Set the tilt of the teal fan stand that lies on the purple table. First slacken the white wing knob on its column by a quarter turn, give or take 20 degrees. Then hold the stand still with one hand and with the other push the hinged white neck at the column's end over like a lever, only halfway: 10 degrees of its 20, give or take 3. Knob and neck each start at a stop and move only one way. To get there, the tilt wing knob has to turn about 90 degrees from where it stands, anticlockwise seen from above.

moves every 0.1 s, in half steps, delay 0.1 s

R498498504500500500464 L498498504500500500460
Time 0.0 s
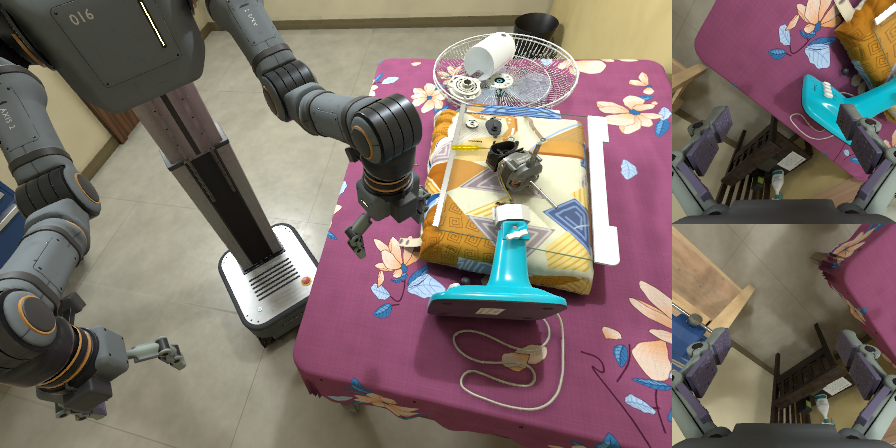C554 R416624273500600500585500552106e376594339 L508624329500600500585500552106e468594396

R512498505500504496500 L504494502500504498460
R531500509501510488500 L512488503498510498460
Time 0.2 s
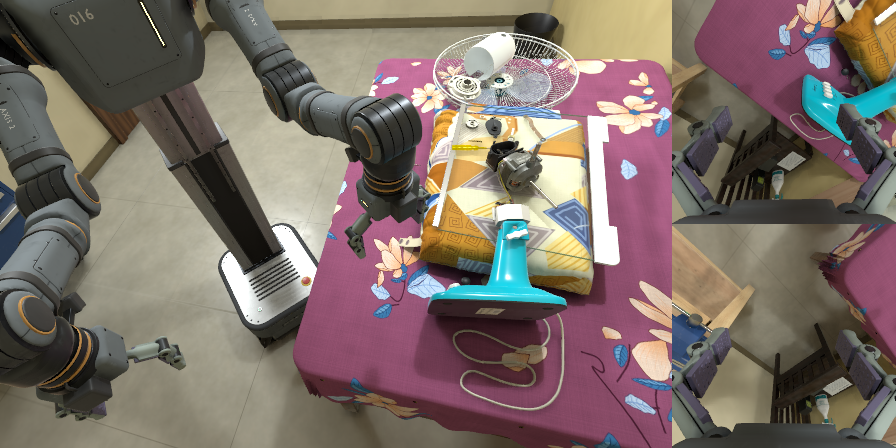C554 R416624273500600500585500552106e375594339 L508624329500600500585500552106e468594396

R559502513504520480500 L524480502498520496500
R583502517506526472500 L536474505497528494460
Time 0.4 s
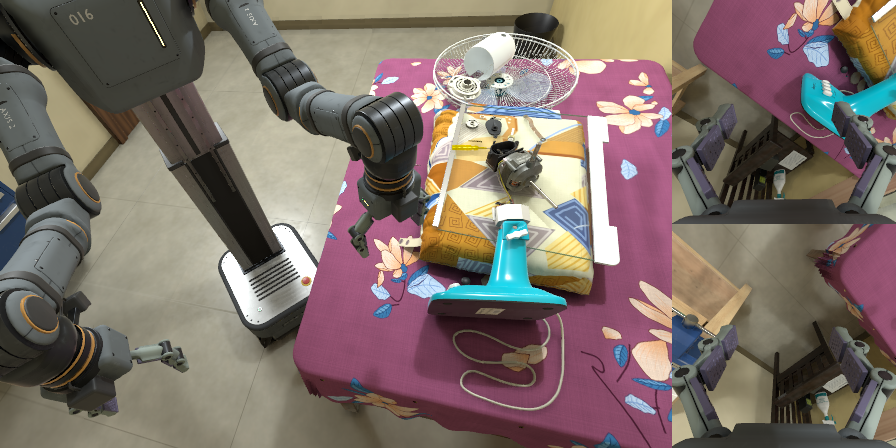C554 R418624273502600500586498551095e376594339 L509624329501600500586499551098e468593395

R596498523509532469500 L542468506499532492460
R600496525511534467500 L546466506499534492463
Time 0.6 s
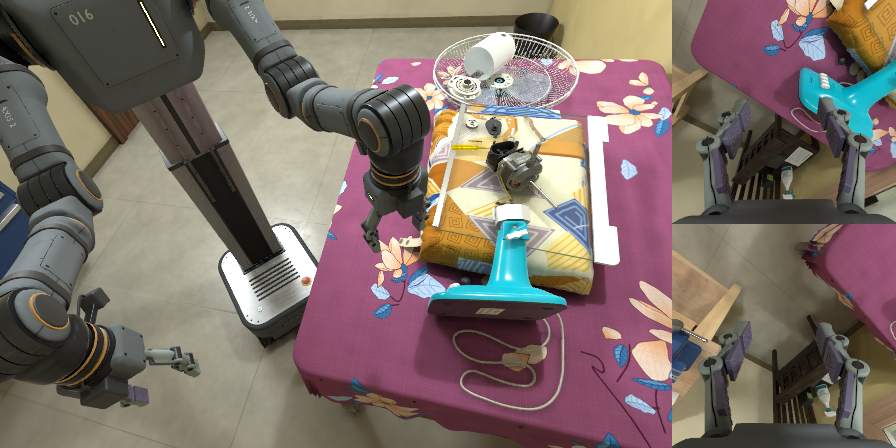C554 R426625274511599502590489542070e377593339 L513622329502600499591498542065e469592395

R598492529513534467500 L544464506499536490500
R594490528517534469500 L544464506499536490500
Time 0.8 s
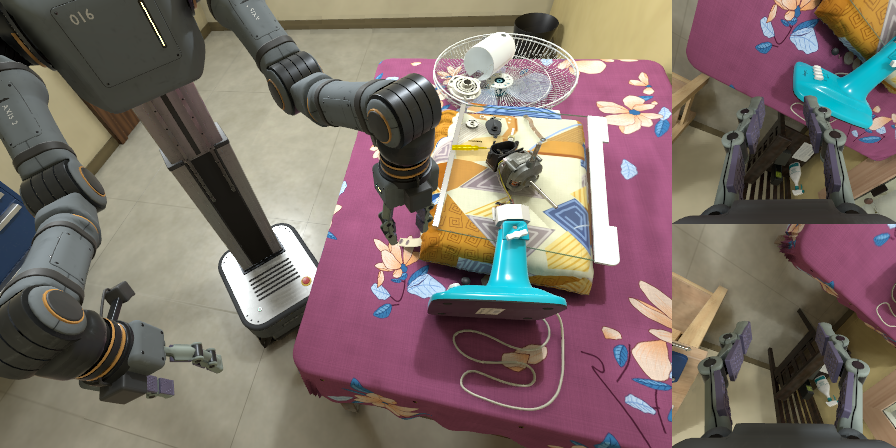C554 R435625276520598504592480533070e379592340 L517619330505600499594496533036e471590395

R592486532519534470500 L541464508499536490500
R589484534521534470500 L543464510499534492500
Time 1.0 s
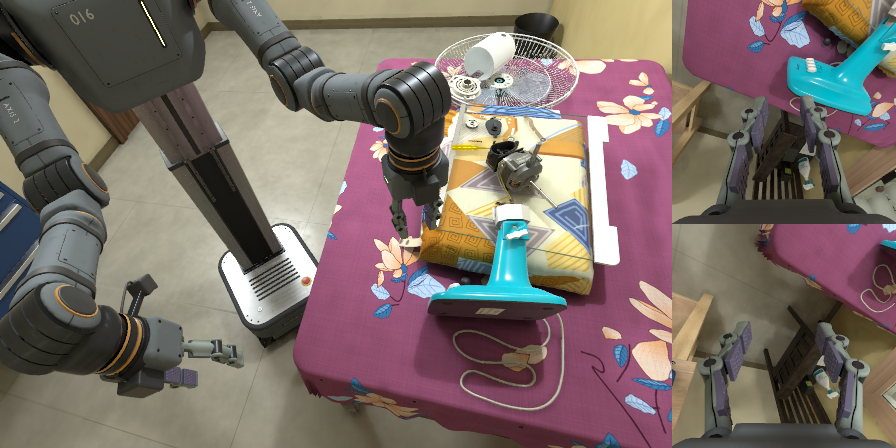C554 R441624278527596505593473525070e381591340 L520617330507600498597494525035e473588395

R587482534523534470500 L541464510499534492500
R585480536525534472500 L543462510501534490500
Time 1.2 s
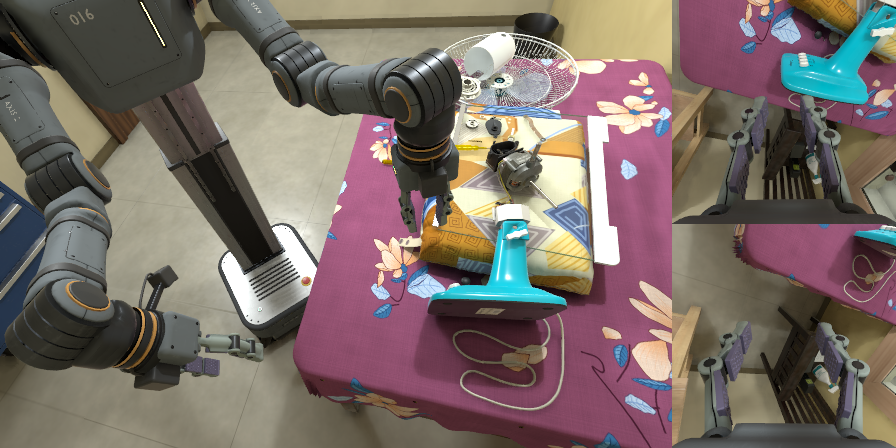C554 R448623280535593508592464514070e382590341 L523614330509600497599492515035e475586395

R581476535526534474500 L541462510501534490500
R577474535528532474500 L541462512501536490500
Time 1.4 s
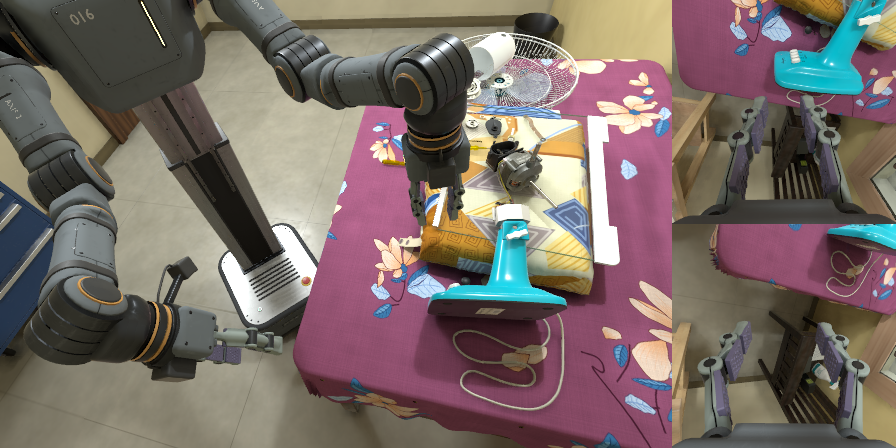C554 R456622283543590510590456503070e384589342 L527611331511599496599490505035e476584396

R575472535530532475500 L541460514501536490500
R571470536532530477500 L541460514503534490500
